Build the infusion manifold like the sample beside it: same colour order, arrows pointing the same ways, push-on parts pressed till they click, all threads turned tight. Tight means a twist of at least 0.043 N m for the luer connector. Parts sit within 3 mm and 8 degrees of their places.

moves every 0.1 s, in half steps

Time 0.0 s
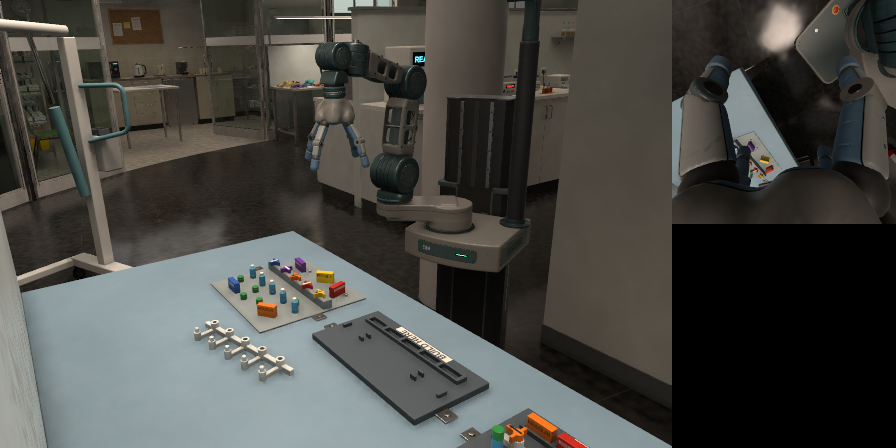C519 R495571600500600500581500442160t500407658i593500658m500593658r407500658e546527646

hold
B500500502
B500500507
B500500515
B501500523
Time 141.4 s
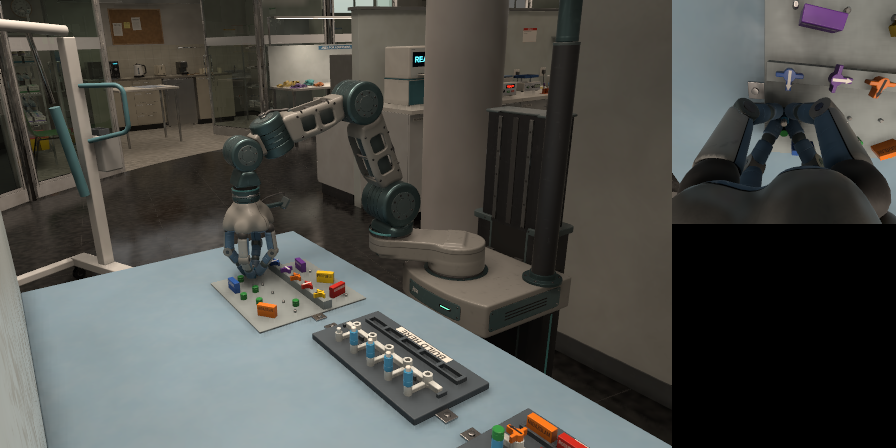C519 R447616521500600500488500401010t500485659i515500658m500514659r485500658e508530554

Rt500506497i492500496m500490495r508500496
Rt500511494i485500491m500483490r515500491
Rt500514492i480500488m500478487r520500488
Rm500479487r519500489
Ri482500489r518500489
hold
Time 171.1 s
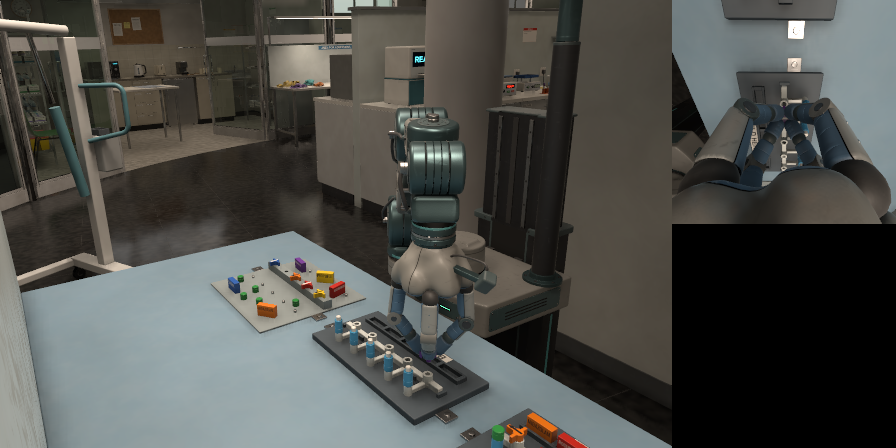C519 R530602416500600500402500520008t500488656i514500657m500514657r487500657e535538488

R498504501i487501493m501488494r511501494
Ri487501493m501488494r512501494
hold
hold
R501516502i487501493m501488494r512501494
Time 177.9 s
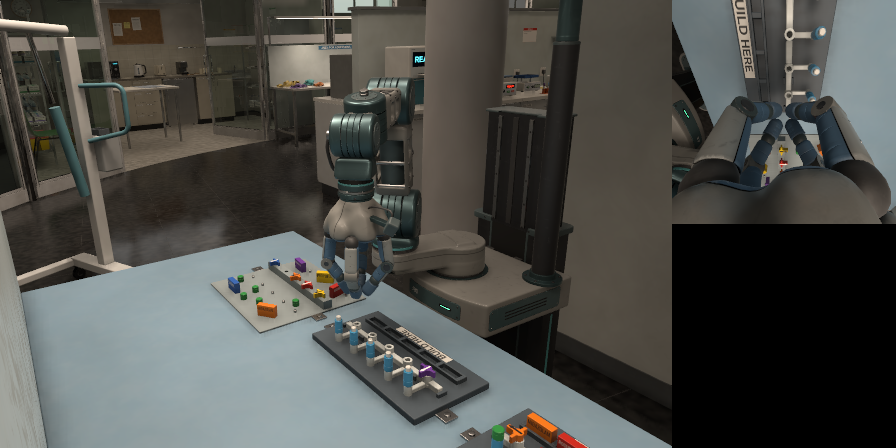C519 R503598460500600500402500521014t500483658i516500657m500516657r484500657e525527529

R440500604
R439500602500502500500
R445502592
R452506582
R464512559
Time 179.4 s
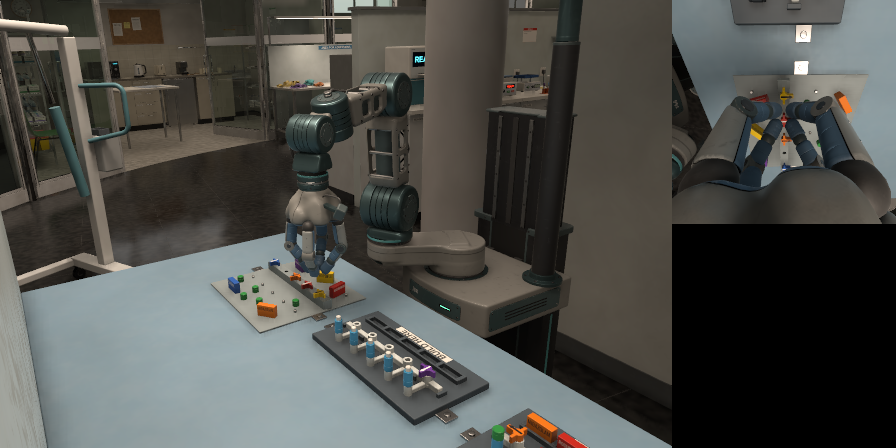C519 R485602490500600500402500522014t500483658i517500658m500516657r484500657e524526550

R514544483500498500500
R512552486
R506544494
R502530499
R500518500500500500500t500506500i495500500m500496500r505500500
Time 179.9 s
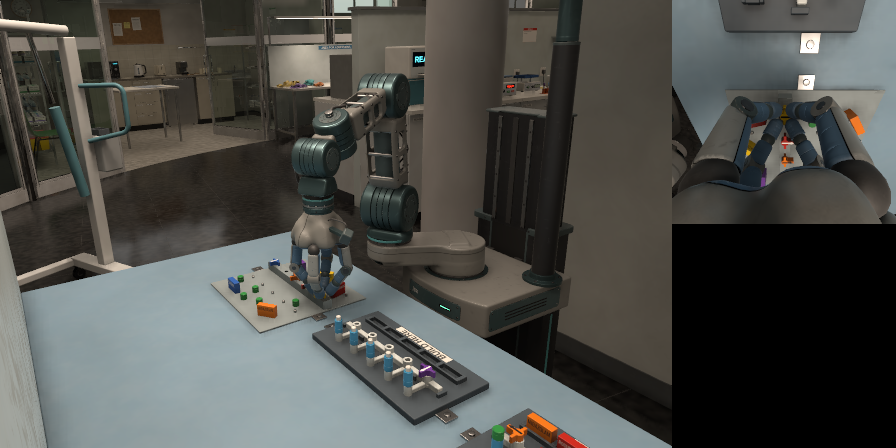C519 R488613488500600500402500521013t500483658i517500658m500516657r484500657e523526547

Rm500498500
Rt500506500i500500499m500501500r505500500
Rt500504497i493500496m500493496r506500496
Rt500508494i485500492m500485492r513500492
Rt500511492i480500489m500480489r518500489
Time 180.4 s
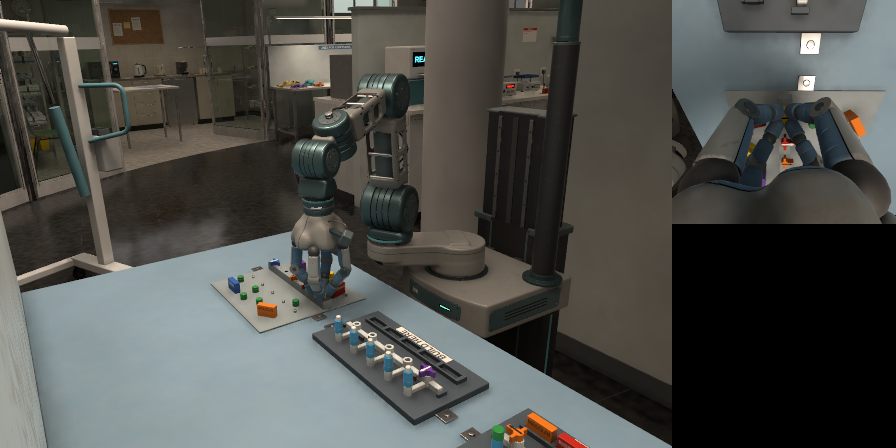C519 R488614488500600500402500521008t500488656i514500657m500514657r487500657e523526546

Rm500482490r517500490
hold
Rt500510495
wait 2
R500494500
R500484500
R500468500500498500500
R502454499500492500500
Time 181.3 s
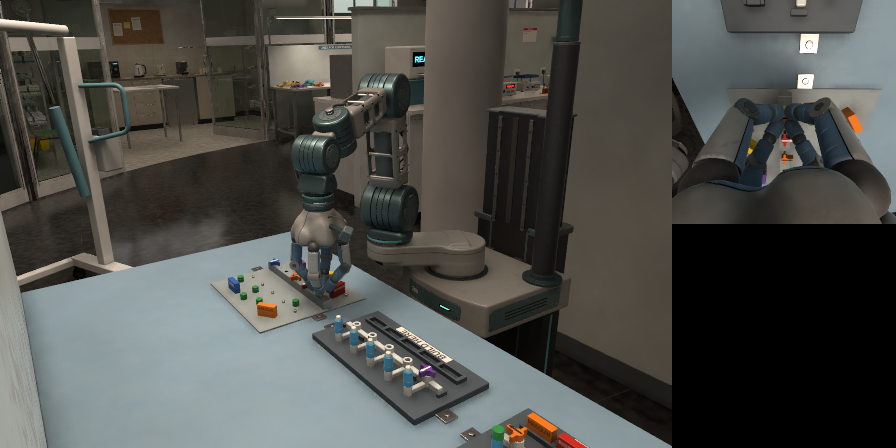C519 R488610488500600500402500520008t500487657i514500657m500514657r487500657e523526547

R508440485500468500500
R516434470500444500500
R526448454502430499500
R532466446502424499500
R532484442500420500500
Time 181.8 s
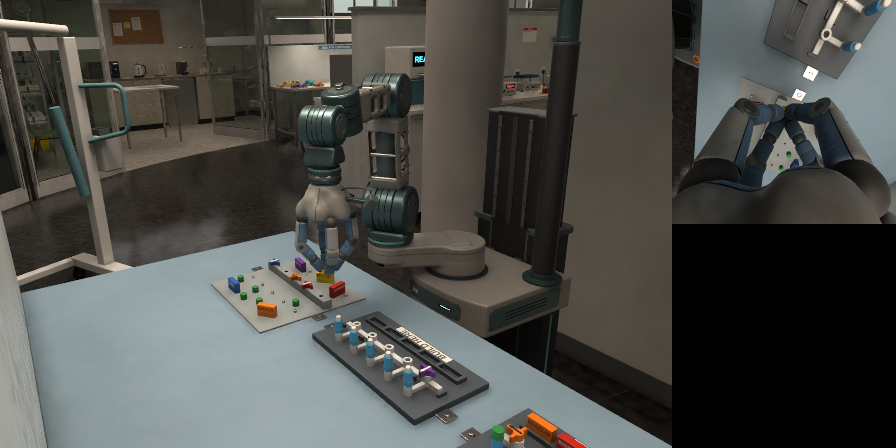C519 R492597479500600500404500473008t500487657i514500657m500514657r487500657e524526544

R531492444500420500500
R532498446500420500500
R530500447500422500500
R528500449499422498500i482501490m501482490r517501490
R527500452499420498500i482501490m501482490r517501490
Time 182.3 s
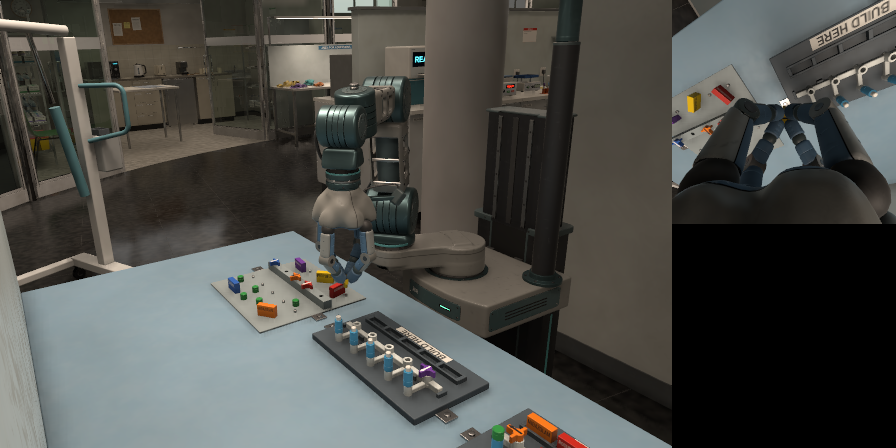C519 R500596465500600500446500416008t500487657i514500657m500514657r487500657e523527533

R528500454500420500500i482501490m501482490r517501490
R528500454498422501500i482501490m501482490r517501490
R527500452498422501500i482502490m501482490r517502490
R527500452500422500500i482502490m501482490r517502490
R528500449500420500500i482502489m501482490r517502490
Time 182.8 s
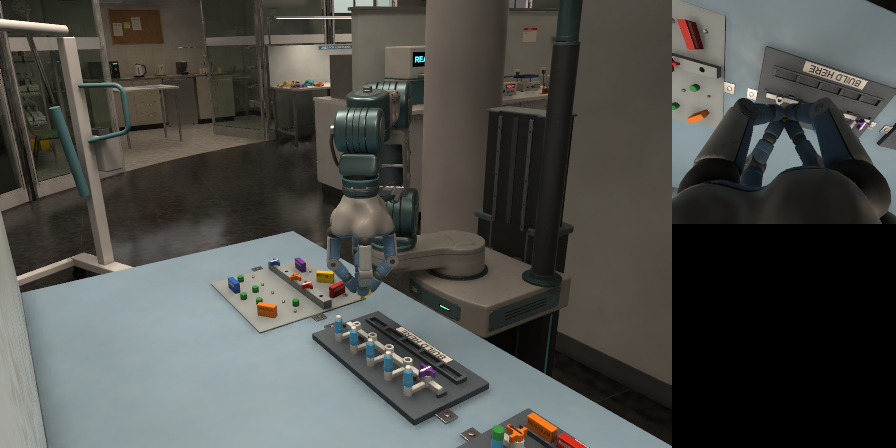C519 R508596453500600500514500401008t500487657i514500657m500514657r487500657e524529523

R528500449500420500500i482502489m501482490r517502490
R528500449500422500500i482502490m501482490r517502490e501518456
R530502447498422501500i482502490m501482490r517502490
R533504444498422501500i482502490m501482490r517502490
R536504439500422500500i482502490m501482490r517502490
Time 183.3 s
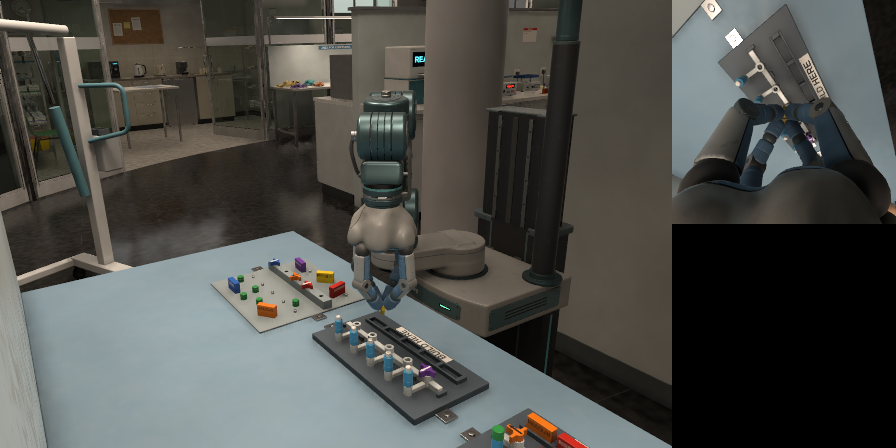C519 R514596441500600500571500430008t500487657i514500657m500514657r487500657e525533510

R537512436500424500500i482502490m501482490r517502490
R535520437500432500500i482502490m501482490r517502490
R526526454498454501500i482502490m501482490r517502490
R517528474498476501500i482502490m501482490r517502490
R506520492i482502490m501482490r517502490
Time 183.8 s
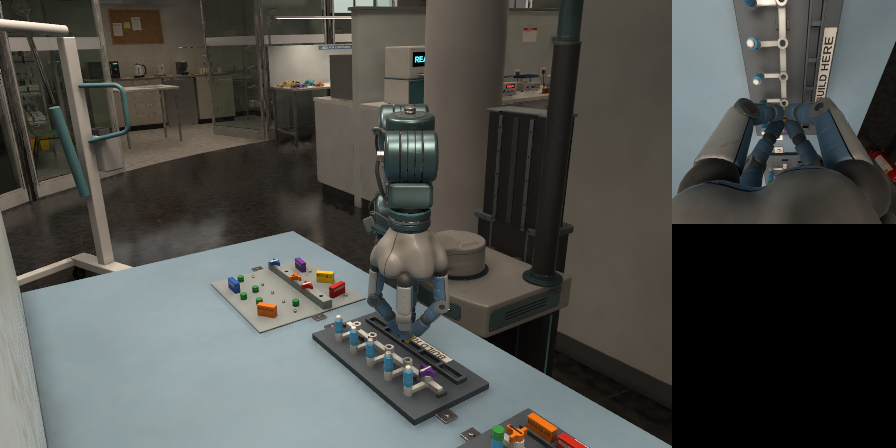C519 R523601426500600500598500479008t500487657i514500657m500514657r487500657e528538498

R501512498i482502490m501482490r517502490
R500508500i482502490m501482490r517502490
R499504502500500500500t500509495i482502490m501482490r517502490
Ri482502490m501482490r517502490
R500500500i482502490m501482490r517502490
Ri482502490m502482490r517502490
Ri482502490m502482490r517502490
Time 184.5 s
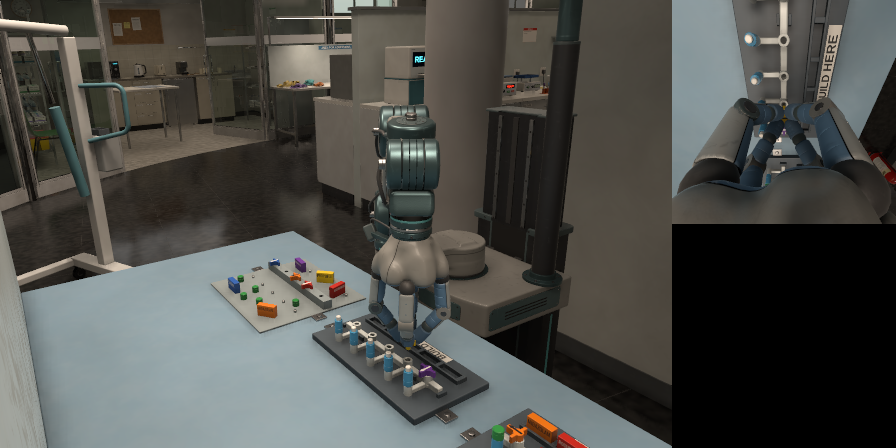C519 R523603426500600500598500480008t500487657i514500657m500514657r487500657e528538497

Ri482502490m502482490r517502490
R500508500i482503490m502482490r517503490
R500524500i482503490m502482490r517503490
R498530501i482503490m502482490r517503490
R498524501i482503490m502482490r517503490
R500514500i482503490m502482490r517503490
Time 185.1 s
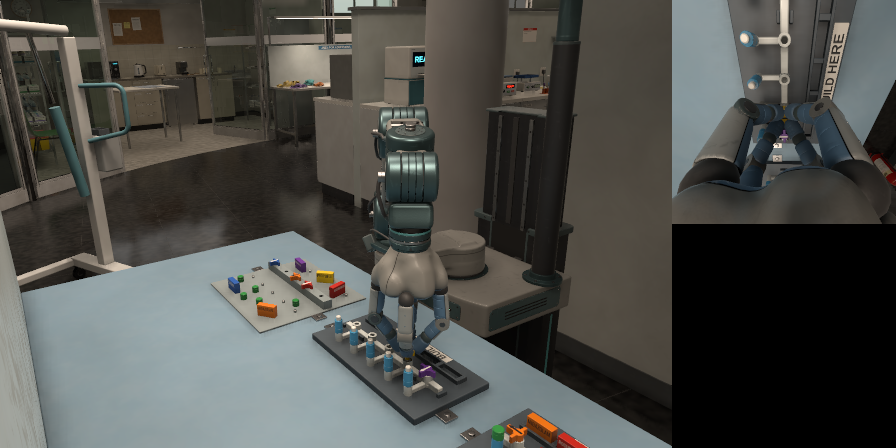C519 R523608426500600500598500480008t500487657i514500657m500514657r487500657e528539497

Ri482503490m502482490r517503490
Ri482503490m502482490r517503490
Ri482503490m502482490r517503490
Ri481503490m502482490r517503490
Rt500512493i477503486m502477486r522503486
R500502500t501522486i464502473m502464473r535502473
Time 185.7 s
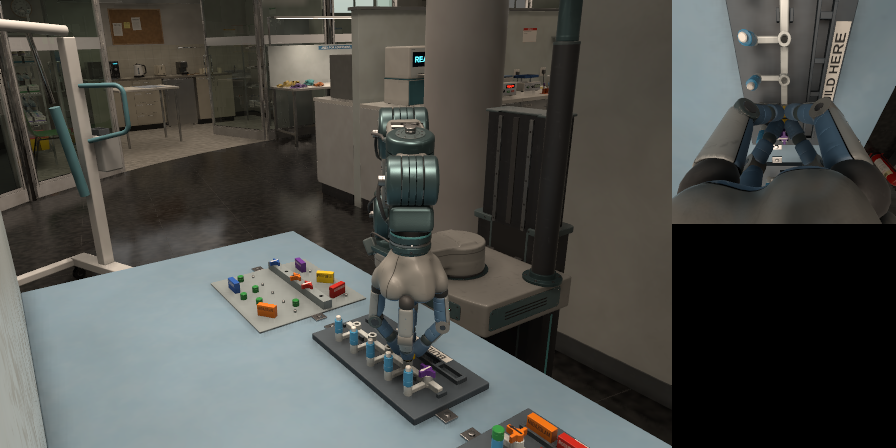C519 R523609425500600500598500480007t500488656i514500657m500514657r488500657e528539497

R500504500t501529479i455502460m501456461r543502460
R501510502i455502459m501456460r543502460
R501514502t500526480i459500463m500461464r539500464
R500524500m500460464
R500532500i459500462
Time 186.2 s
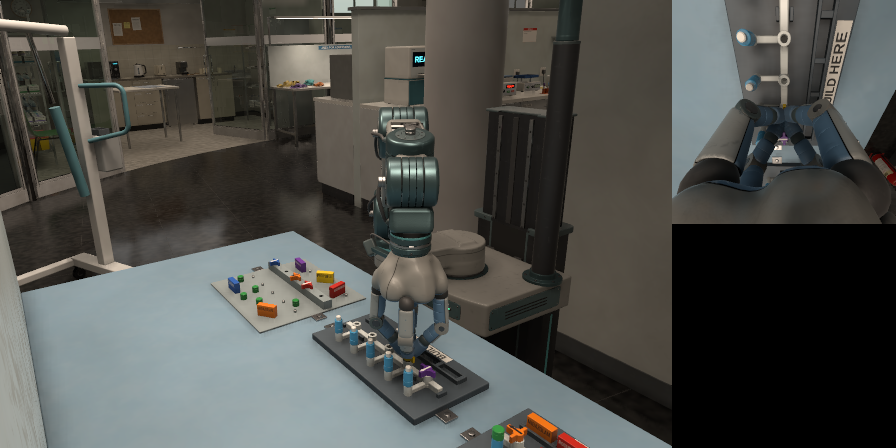C519 R523609425500600499598500480000t500492654i510500655m500510655r491500655e528539497

R500540500
R498546501
R500548500
Ri459500463
R498504494500500500500
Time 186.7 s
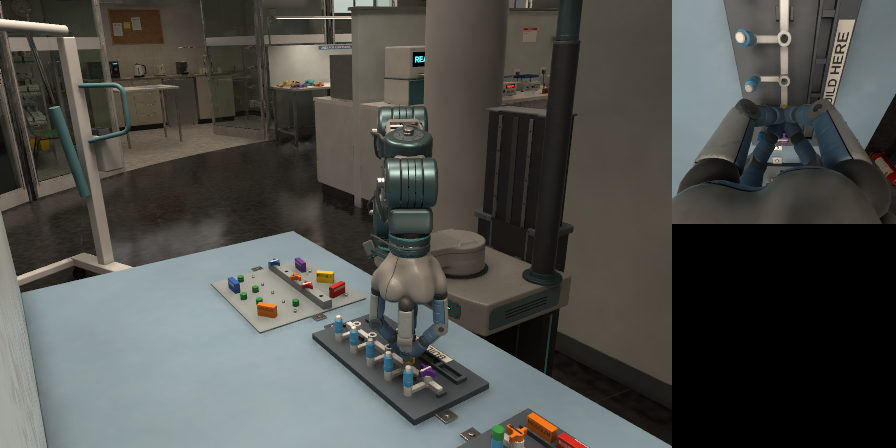C519 R523610426500600498598500480000t500492654i510500655m500510655r491500655e528539497

hold
hold
hold
hold
R499504496
R499502498
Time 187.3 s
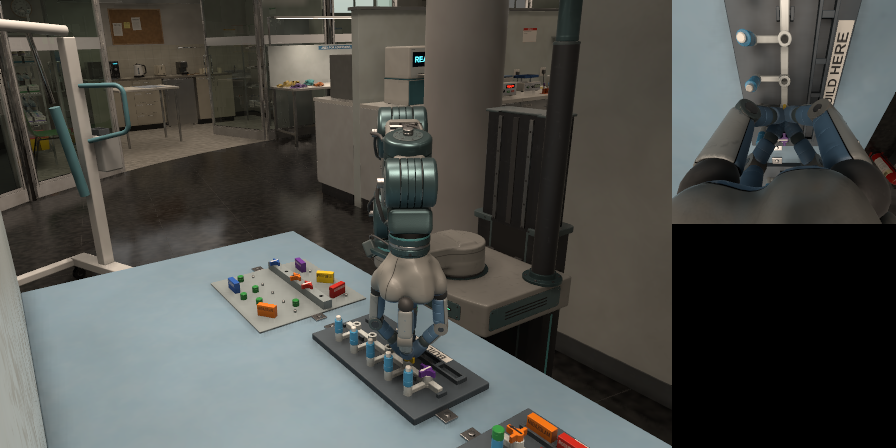C519 R523610425500600499598500480000t500492654i510500655m500510655r491500655e528539498

R500502500t500525481i460500463m500461464r538500464
R500500500500500500500
R500502500
R502502499502500499500
Ri459500463m500460464r539500464
hold
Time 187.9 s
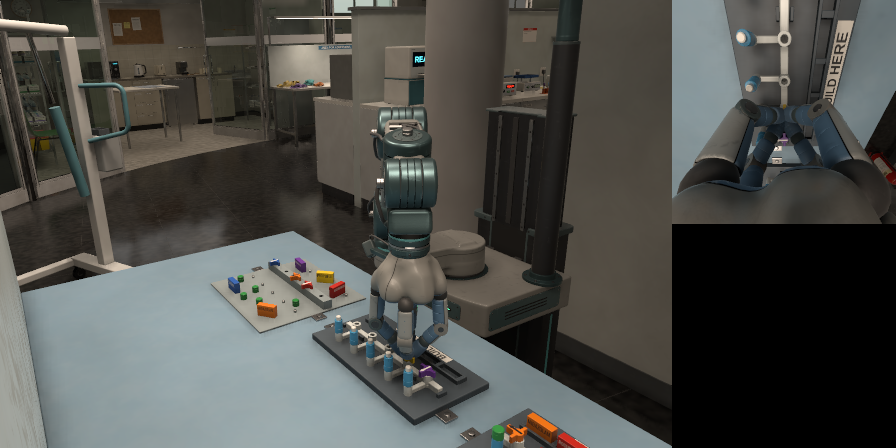C519 R523610425500600500598500480000t500492654i510500655m500510655r491500655e528539497

hold
R500500500
R500496500
hold
Rt500526480
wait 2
Rt500523483i463500467m500464468r536500468
Rt500509493i480500485m500480486r519500486
Rt500492501i503500498m500503499r495500499
Rt500487503i512500502m500512503r486500503
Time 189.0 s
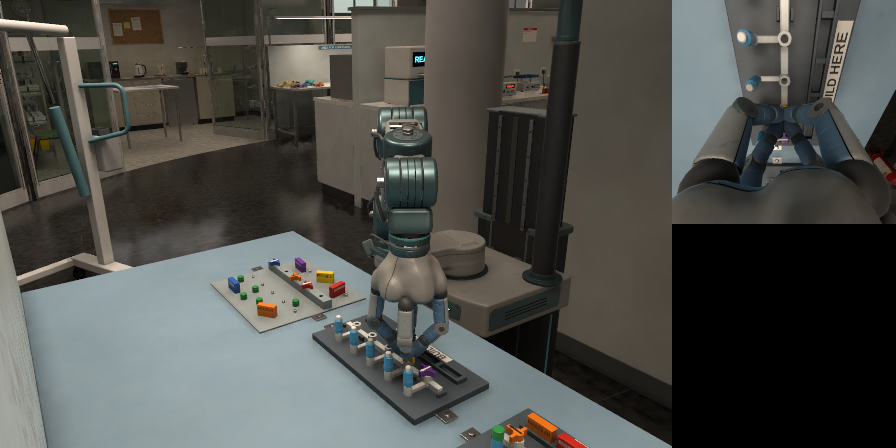C519 R523609425500600499598500480006t500487654i512500655m500512655r488500654e528539498

Rm500512503
hold
Rt500497501
hold
R500496500
R500488500
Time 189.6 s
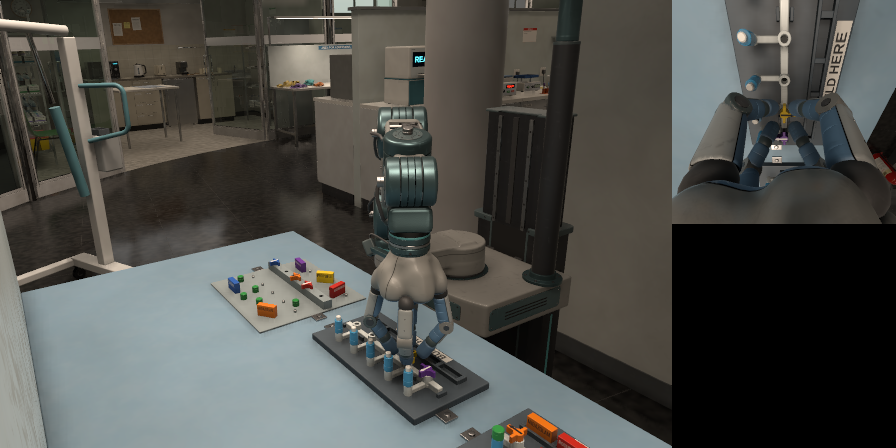C519 R523609425500600500598500480026t500477657i522500657m500522658r478500657e528539497

R500476500
R499462502500502500500
R489456518500508500500t500505500i496500500m500495500r505500500
R472460544500516500500
R453470573502524499500t500505500i495500500m500495500r505500500
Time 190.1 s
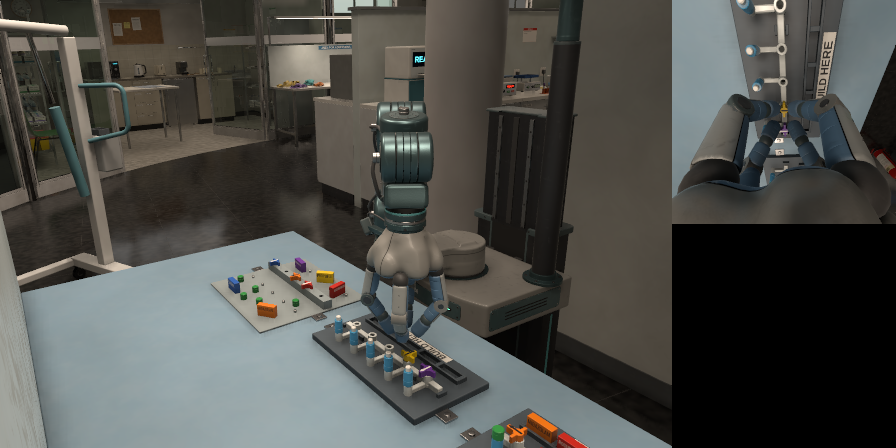C519 R521600429500600499597500474019t500481657i519500657m500519658r481500658e527536502

R442484591502532499500t500504499i494500498m500494498r506500498
R436494599500538500500t500510495i484500492m500484492r516500492
R435498601500542500500t500500501i500500501m500500501r500500501
R435498601502546499500t500497501m500504502r496500502
R436500599502550499500t500496502i505500503
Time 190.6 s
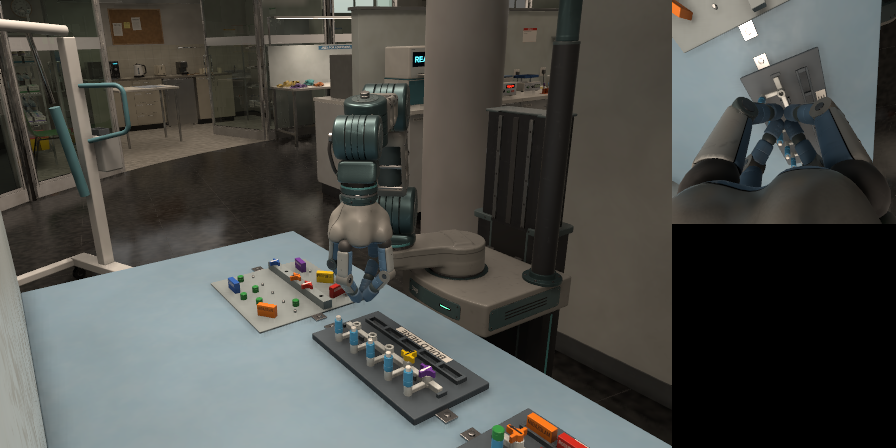C519 R504598455500600499582499443010t500485657i514500657m500514657r486500657e522530525

R436500599502552499500
R435500601502554499500
R435500601502554499500
R434498600501554502500
R434498600501554502500
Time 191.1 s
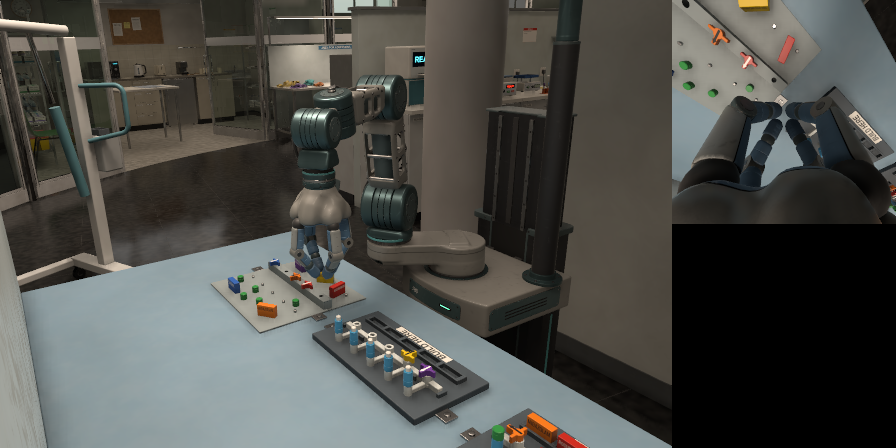C519 R487598481500600499546499411014t500483658i516500658m500516657r484500657e521527544

R436500599502552499500e499498557
R437500601502550499500e497498551
R437500601502548499500
R436500599500546500500
R436500597500542500500
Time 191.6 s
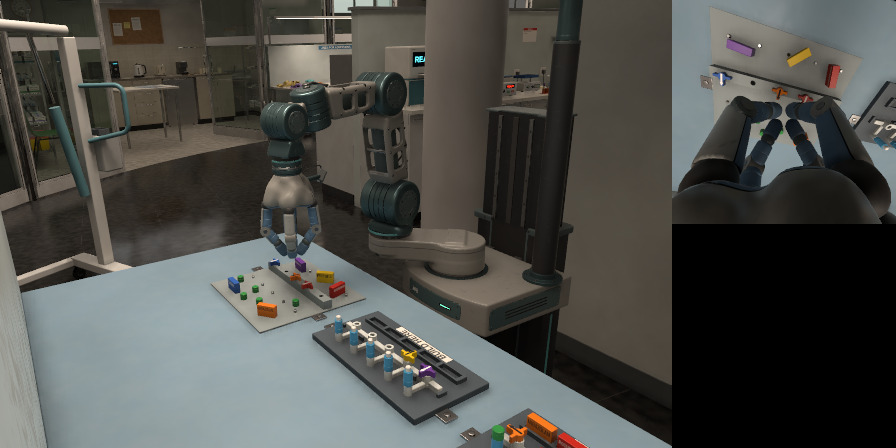C519 R472598504500600500506500400014t500483658i516500658m500516657r484500657e521526558

R439502594501534502500
R446506583502526501500
R457510565502518499500
R472514544500510500500
R484516524501504502500
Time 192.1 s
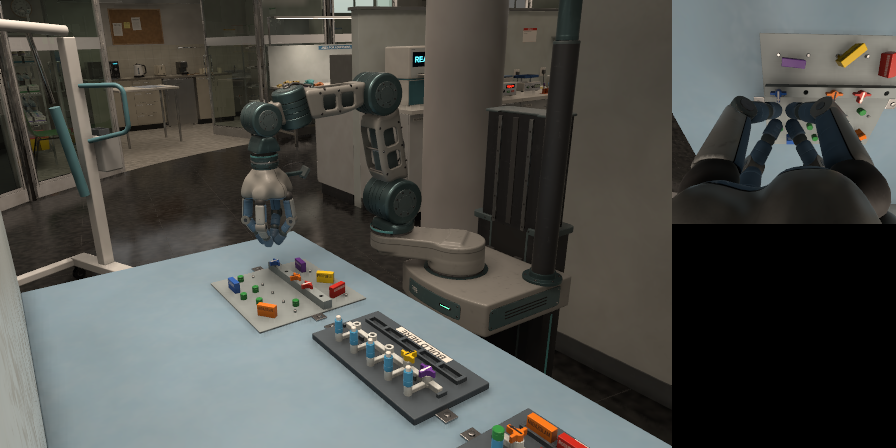C519 R458600526501600500480500402014t500483658i516500658m500516657r484500657e519526563

R494512508501502502500
R498508501
R500504500
hold
hold
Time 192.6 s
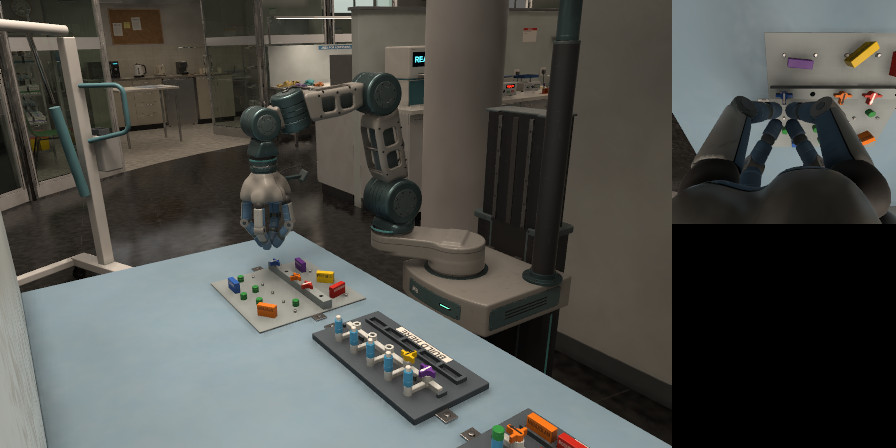C519 R457602528500600500479500402014t500483658i516500658m500516657r484500657e519527563

R512522507
R521544513500502500500
R519550513
R508544506
R502532499
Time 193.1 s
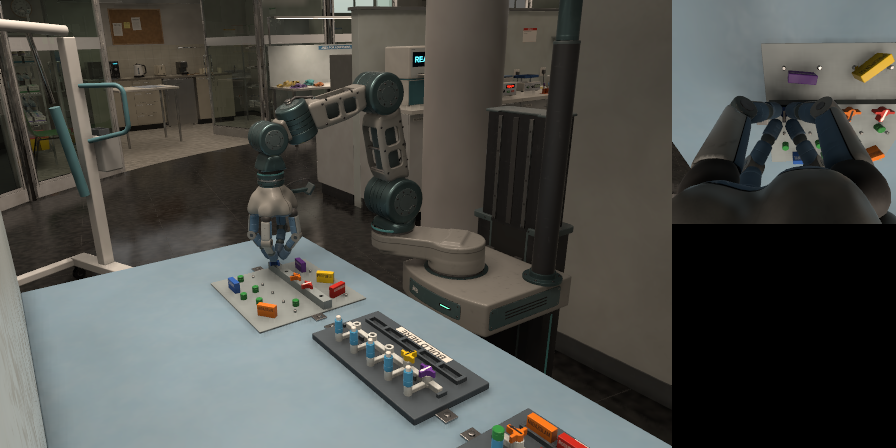C519 R460611530500600500478500402014t500483658i516500658m500516657r484500657e520526564

R500518500t500505500i495500500m500495500r505500500
R500506500
Rt500505500i497500500m500501500r499500500
R500504500t500504497i493500496m500493496r507500496
Rt500508495i487500492m500486492r514500492
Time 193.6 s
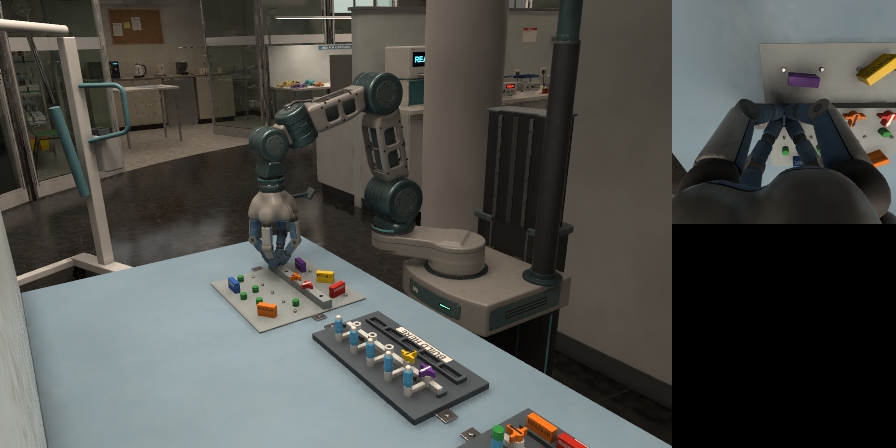C519 R460613530500600500478500402011t500486658i514500659m500516658r484500658e520527564

Rt500511493i482500489m500480489r520500489
Rr518500490
Rm500482490
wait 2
R500494500
R500484500
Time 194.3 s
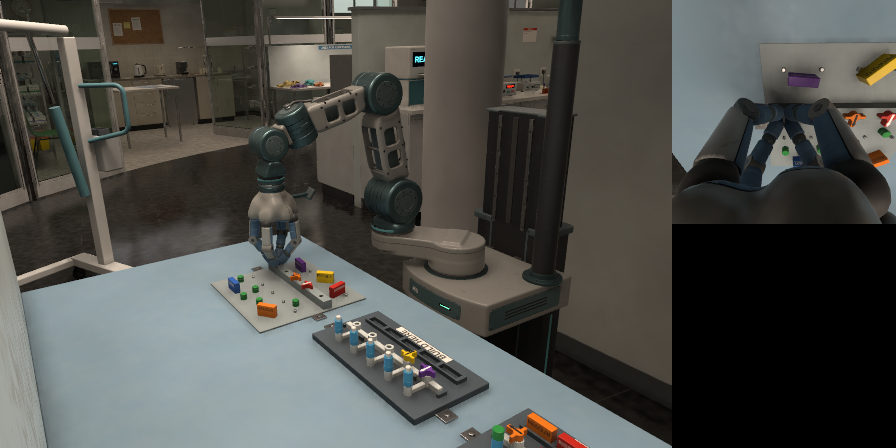C519 R460613530500600500478500402008t500487657i513500657m500514657r486500657e520527564

R500470500t500508496i486501492m500485492r515501492
R501456498500498500500t500506497i489501494m500487494r513501494
R508442485500490500500i489501494m499487493r513501493
R517434468500480500500i489501494r513501493
R536444441502470499500t500507496i488501493m499486492r514501492
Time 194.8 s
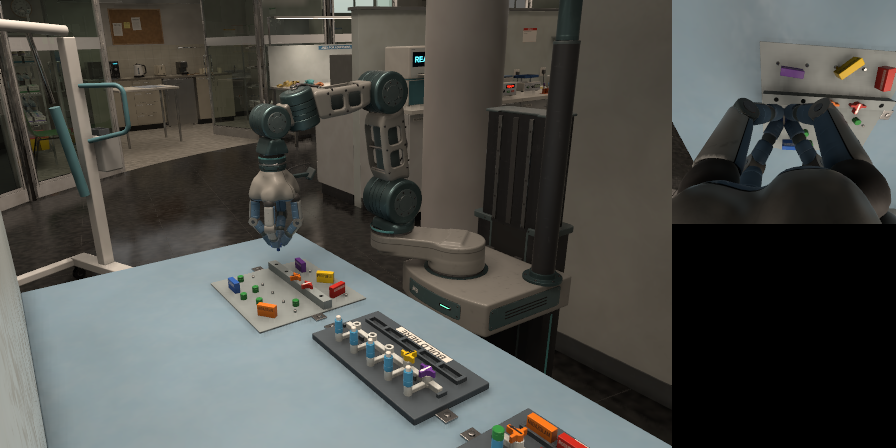C519 R463599525500600500488500401009t500487657i513500657m500514657r486500657e523526564

R550462418502464499500t500508495i486501492m499484491r516501491
R556482403500460500500t500509495i484501491m499483490r517501490
R558492401500454500500t500510495i483501491m499482490r518501490
R559498400499450498500i483501491m499482490r518501490
R561500400499448498500t500506497i489501494m499487493r512501493
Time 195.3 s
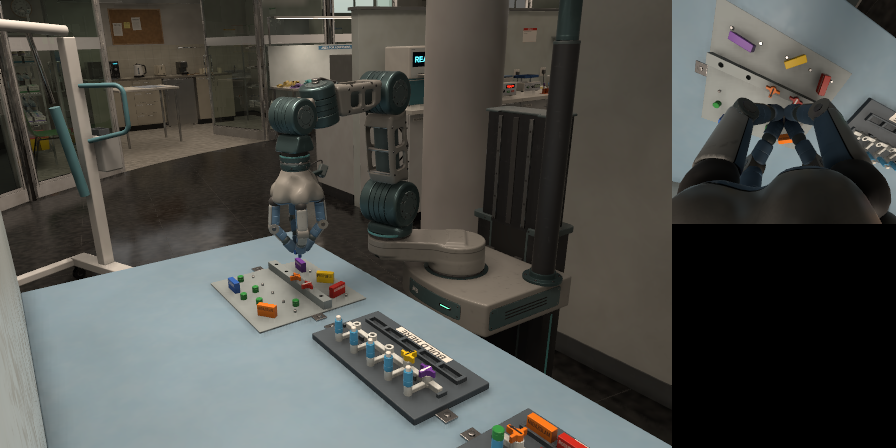C519 R478596500500600500528500404008t500487656i513500657m500514657r486500657e524526557

R559502400499446498500i489501494m499487493r512501493
R559502400500444500500i489501494m499487493r513501493
R559500400500444500500i489501494m499487493r513501493
R559500400498446501500i488501494m499487493r513501493e490510440
R559500400498446499500i488501494m499487493r513501493
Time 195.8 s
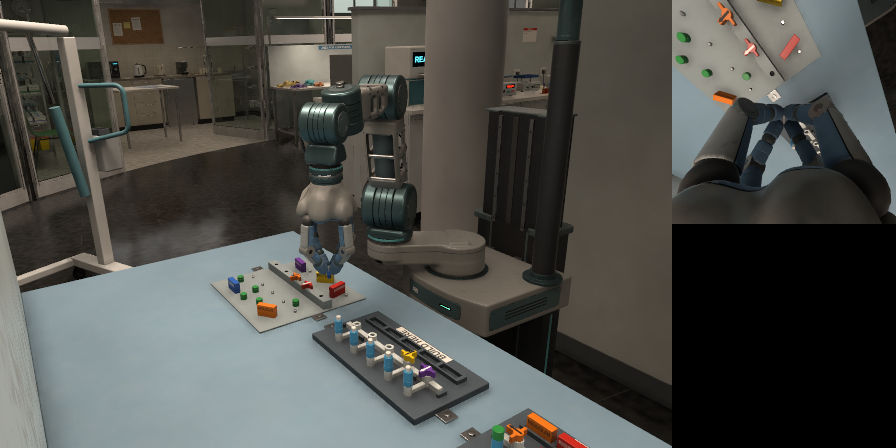C519 R494596474500600500571501429008t500487657i513500657m500514657r486500657e522527542

R558500403498448499500i488501493m499486493r514501493
R559500400500450500500i488501493m499487493r513501493
R559502400500452500500i488501493m499486492r514501493
R559502400498456501500i489502494m499487493r513502493
R557506405498462501500t500507497i487502493m499485492r515502492
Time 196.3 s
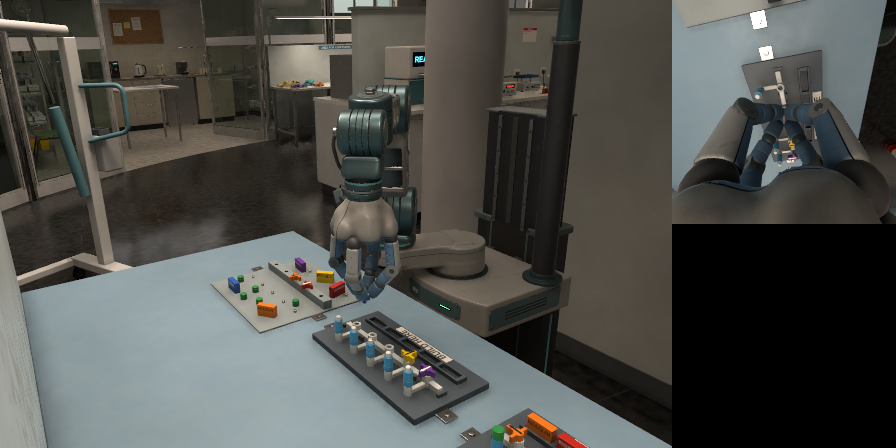C519 R508596450500600501593500463008t500487657i513500657m500514657r486500657e523531521

R550514416498470501500t500508496i485502492m499483491r517502491
R540522431498478501500t500510495i483502491m499482490r518502490
R526526456498488499500i483502491m499482490r518502490
R514526479499494498500t500508496i486502492m499484491r515502491
R503520495500498500500t500506497i488502494m499486493r514502493
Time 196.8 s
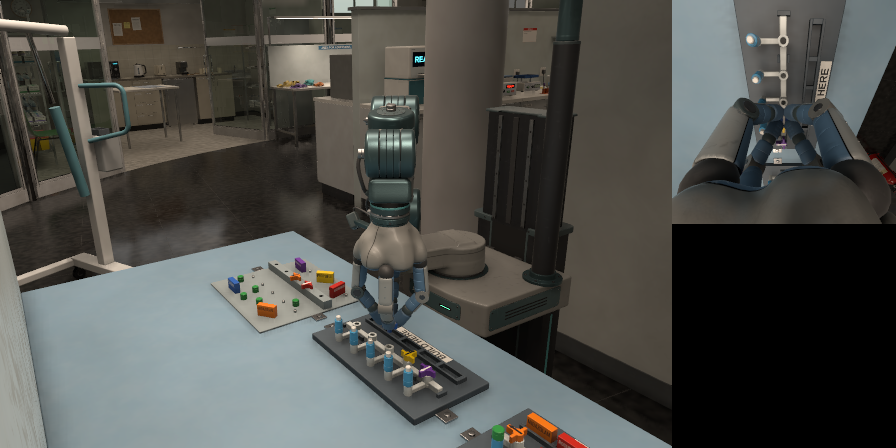C519 R517602435500600501598500480008t500487657i513500657m500514657r486500657e525535507

R499512498i489502494m499487493r513502493
R500506500i489502494m499487493r513502493
Rt500506497i489502494m499486493r513502493
Ri489502494m499486492r513502493
Ri489502494m498486492r513502493
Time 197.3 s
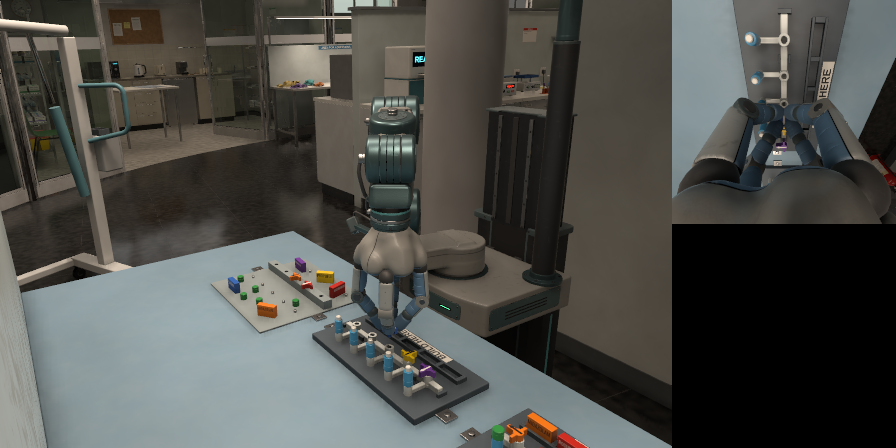C519 R517603435500600500598500480008t500487657i513500657m500514657r486500657e525535506

Ri489502494m498486492r513502493
Ri489502494m498486493r513502493
Ri489502494m498486493r513502493
R500508500i489502494m498486493r513502493
R500524500t500505497i489502494m498486492r513502493
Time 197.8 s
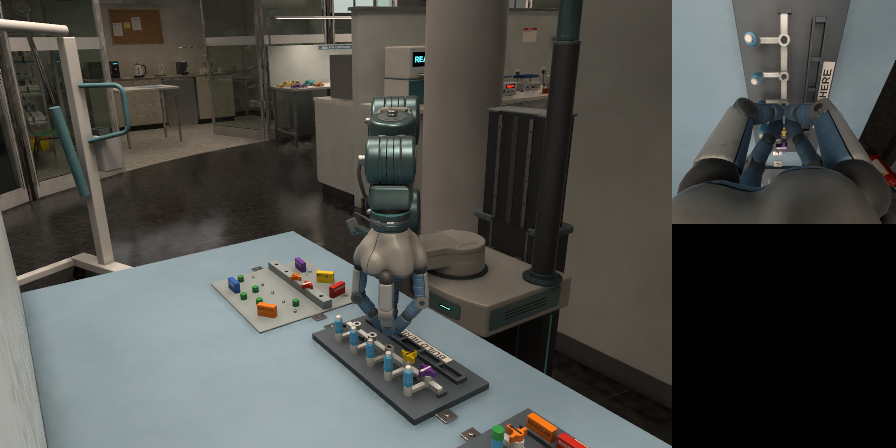C519 R517604435500600500598500480009t500487657i513500657m500514657r486500657e525535506

R500532500i489502494m498486492r513502493
R501526502i489502494m498486492r513502493
R501514502i489502494m498486493r514502493
Ri489502494m498486492r514502493
Ri489502494m498486492r514502493
Rt500505498i489502494m498486492r514502493
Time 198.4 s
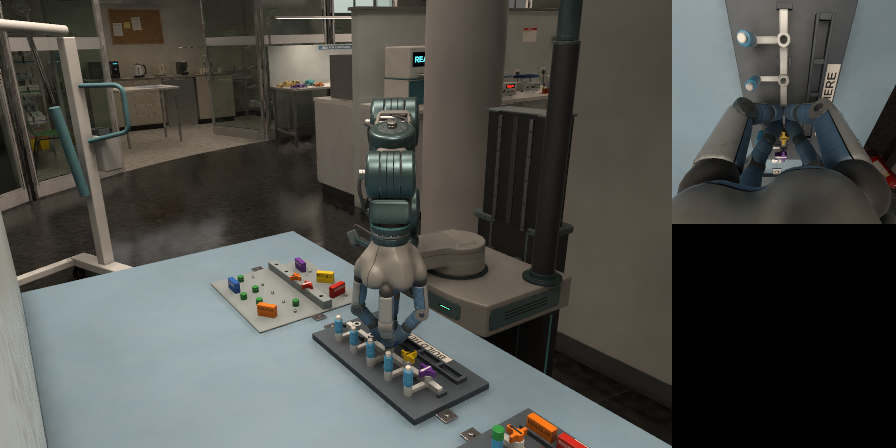C519 R517609435500600500598500480009t500486656i513500657m500514657r486500657e525535506

Ri489502494m498486492r514502493
Rt500508496i485502491m498483490r517502490
R499502498t499516491i474502483m498473482r527502482
R500504500t499521487i467502476m498466474r534502474
R500508500i467502476m498465474r534502474
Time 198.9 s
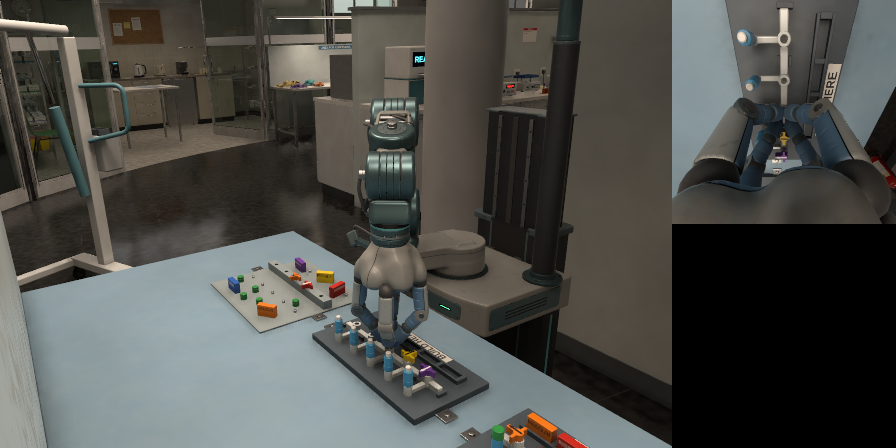C519 R517609435500600500598500480006t500488656i512500656m500513656r487500656e525536506

R500512500i468502476m498466474r534502475
R500516500t499519488i468502476m498466474r534502475
R500518500t499519488i468502476m498466474r534502475
R500524500t499521487i466502474m498464472r536502472
R500530500t499523484i462502469m498460467r540502467
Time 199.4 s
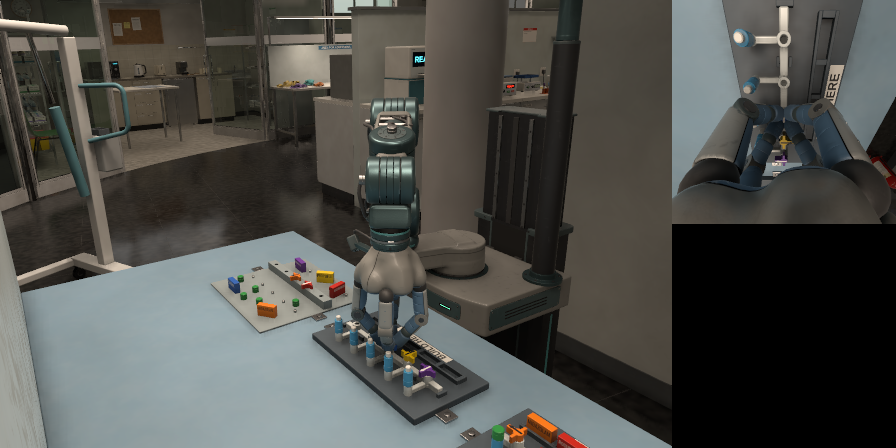C519 R517611435500600500598500480006t500488656i512500656m500513656r487500656e525536506

R501530498t500528480i458500464m500458464r542500464
Rt500529478i457500460m500457461r543500461
R501522498i457500461
R499512498
R499502498
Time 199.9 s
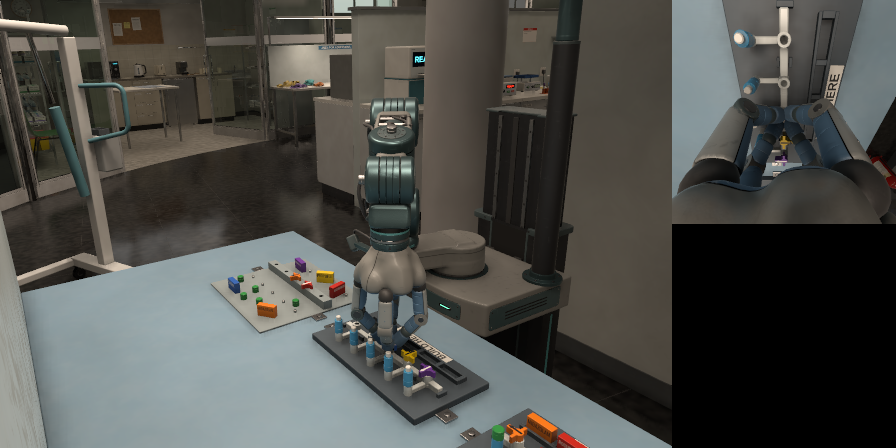C519 R517611435500600500598500480002t500492653i510500656m500513656r487500656e525536506

R501496498t500526481i458500462m500457462r543500462
R501496498t500522485i463500468m500461467r540500467
Rt500520487i466500472m500466472r535500472
Ri465500471r535500471
Rt500521485i465500470m500465470r536500470
Rt500522485i464500469m500464469r537500469
R501498498t500522484i463500468m500463468r538500468
R501496498t500523484i462500467m500462467r538500467
Rt500524483i462500466m500462466r539500466
Ri461500465m500461465r540500465
Rt500525482i460500464m500460464r540500464
Ri460500463r541500463
hold
Rt500524482i461500464m500461464r540500464
Rt500516489i471500476m500470476r531500476
Rt500500499i493500494m500493494r508500494
Rt500487504i511500502m500510502r490500502
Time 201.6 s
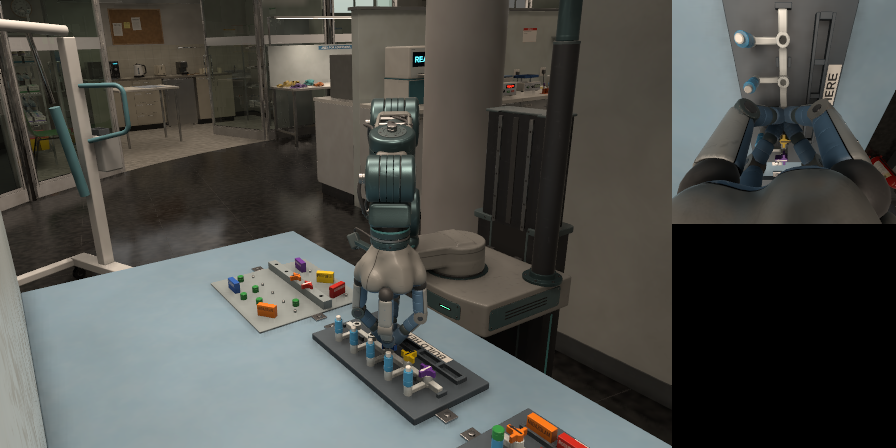C519 R517610435500600501598500479000t500491653i510500655m500510655r489500655e525536506

Rt500486504i513500503m500514503r487500503
R500498500m500515504r485500504
Rm500507501r493500501
Ri502500500m500502500r498500500
R500498500m500499500r501500500
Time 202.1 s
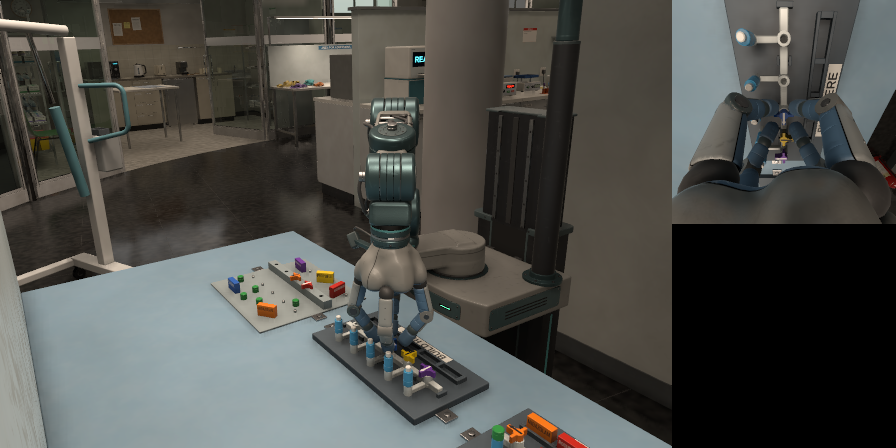C519 R517610435500600500598500480027t500477657i522500658m500523657r476500657e525535506

R500492500r501500500
R500484500
R500470500
R497458505t500505500i496500500m500495500r505500500
R483456528
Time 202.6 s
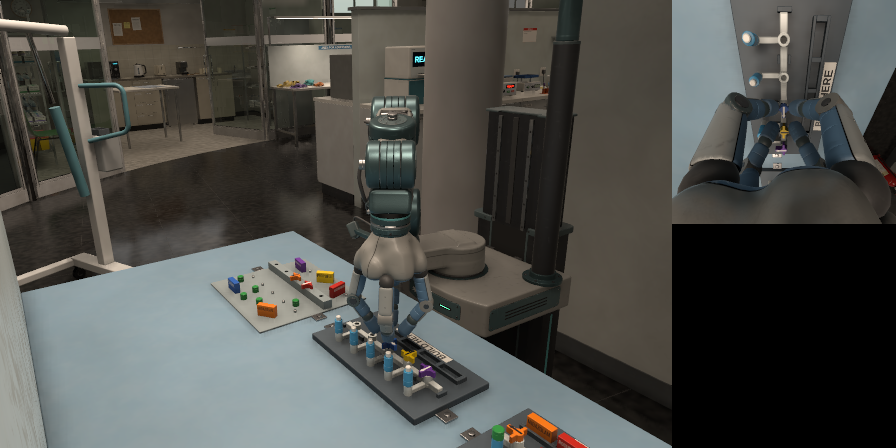C519 R517605435500600500598500480026t500478657i522500657m500522657r477500658e525535507

R467460556t500505500i496500500m500495500r505500500
R452474584t500503499i495500498m500494498r506500498
R444488597t500510495i484500492m500484492r516500492
R441496602t500504499i495500498m500495498r506500498
R442498604t500507497i490500495m500490495r510500495
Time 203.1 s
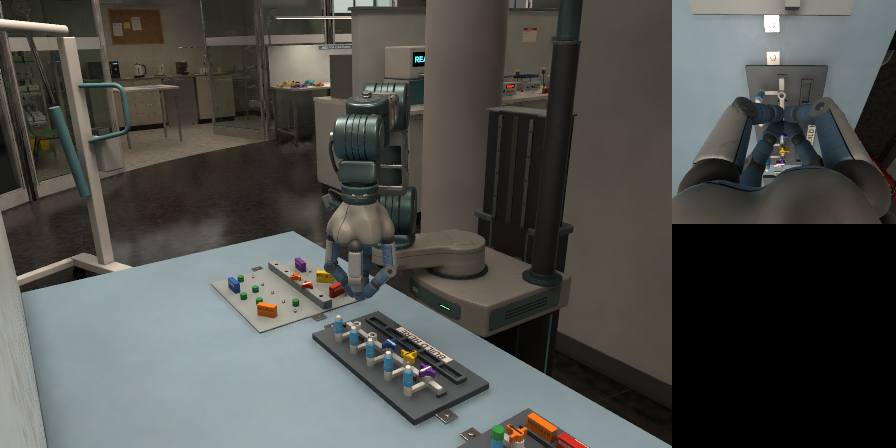C519 R505598456500600500598500480005t500488655i511500654m500511655r489500655e522529526

R441500602t500501500i499500500m500498499r502500499
R441500602t500496502i505500503m500505503r495500503
R441500602
R442500599500502500500m500504502
R448504589
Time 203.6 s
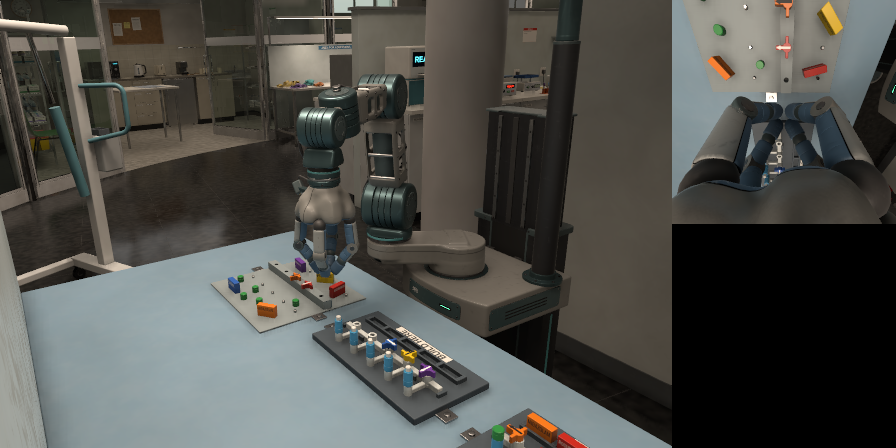C519 R489598482500600499598500479012t500484657i516500657m500515657r485500657e522526547

R456508576r499500500
R470512553e497502532
R481516533
R492514515
R499510502
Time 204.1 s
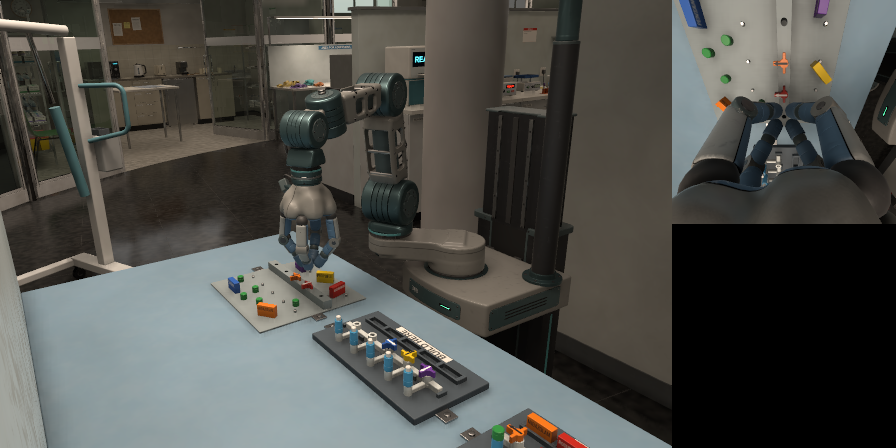C519 R482601495500600499598500479013t500484657i516500657m500516657r484500657e522527555

R500506500
hold
R500502500
hold
hold
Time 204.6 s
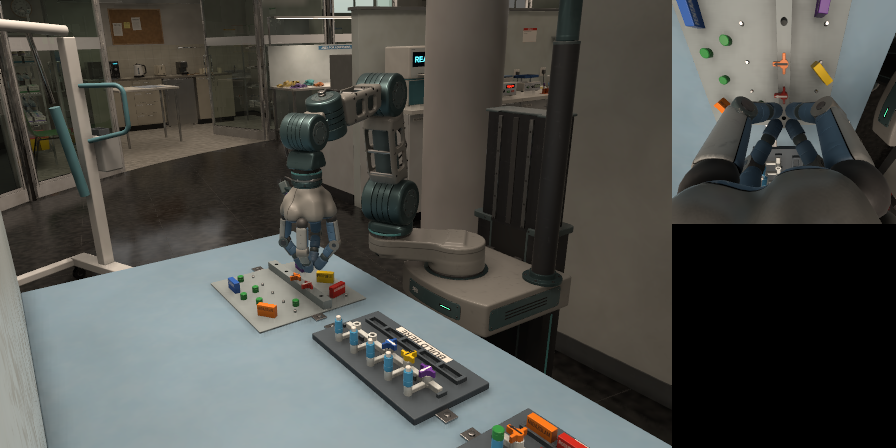C519 R482602495500600500598500479013t500484657i516500657m500516657r484500657e522527555

hold
R495522510
R491544517
R493550517
R496542507
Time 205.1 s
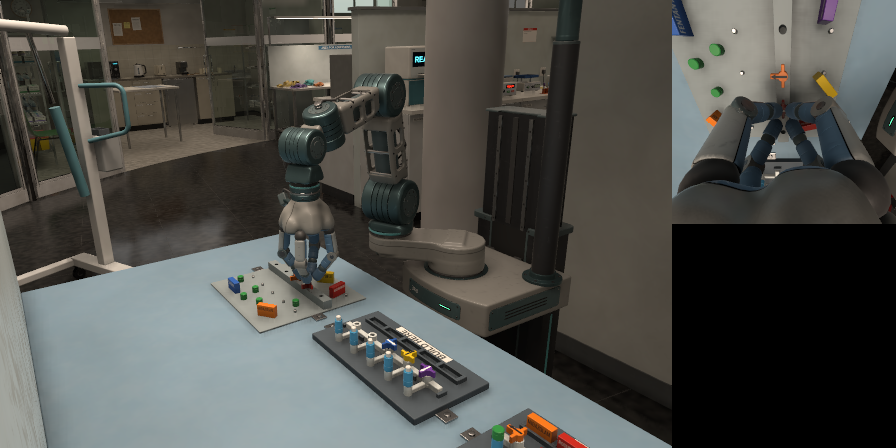C519 R481610498500600500598500479013t500484657i516500657m500516657r484500657e521527555

R498530501
R500518500t500505500i496500500m500495500r505500500
R500508500t500503500
Rt500499500i495500500m500497500r499500500
Rt500505497i494500497m500494496r507500496
Rt500510495i488500493m500487492r514500492
